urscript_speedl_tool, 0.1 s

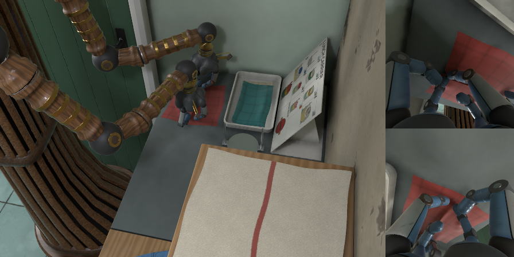R -81 1327 1230, 3 99 11, -87 -3 49, 14, tips 0 -14 176, 34 0 132, 5 20 179, -34 0 132. L -36 1328 1419, -10 99 -2, 84 7 -53, 0, tips 0 4 175, 34 0 132, 0 -14 178, -34 0 132. Base. Camera 2155, -5 75 66, 100 6 0

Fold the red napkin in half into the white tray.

speedl(in_tool([0.000, 0.000, 0.000, 0.00, 0.00, 0.00]), a=5) # right
rq_move(243) # right
set_thumb([0.000, 0.000, 0.000]) # right
set_index([0.000, 0.000, 0.000]) # right
set_middle([-0.039, -0.033, -0.006]) # right
set_ring([0.000, 0.000, 0.000]) # right
speedl(in_tool([0.000, 0.000, 0.000, 0.00, 0.00, 0.00]), a=5) # left
rq_move(255) # left
set_thumb([0.000, 0.000, 0.000]) # left
set_index([0.000, 0.000, 0.000]) # left
set_middle([0.000, 0.000, 0.000]) # left
set_ring([0.000, 0.000, 0.000]) # left
set_base([0.000, 0.000, 0.00])
